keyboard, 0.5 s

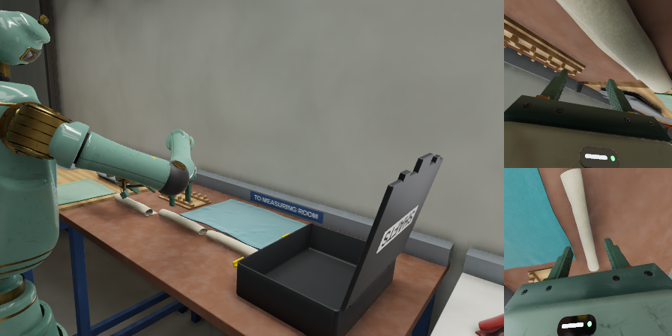R -237 416 1158, 0 100 0, -65 -1 -76, 59. L -426 452 1366, 32 65 69, -95 19 26, 71. Base. Camera 509, 1 24 97, 100 -4 0

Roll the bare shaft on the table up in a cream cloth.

L> a6 r1 s6 k13 q14 l1 x3
